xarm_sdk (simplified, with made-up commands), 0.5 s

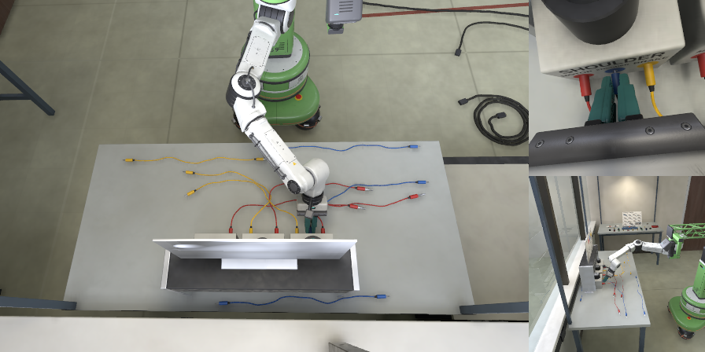R 1050 97 57, 56 -1 -83, -3 -100 0, 10. Base. Camera 1330 -15 1181, -39 -3 -92, 1 100 -4
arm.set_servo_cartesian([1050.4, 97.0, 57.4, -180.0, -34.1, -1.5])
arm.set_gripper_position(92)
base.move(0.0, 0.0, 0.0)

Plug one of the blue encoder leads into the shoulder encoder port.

arm.set_servo_cartesian([1056.3, 96.4, 57.6, -179.8, -34.8, -1.5])
arm.set_gripper_position(3)
base.move(0.2, 0.1, 0.0)
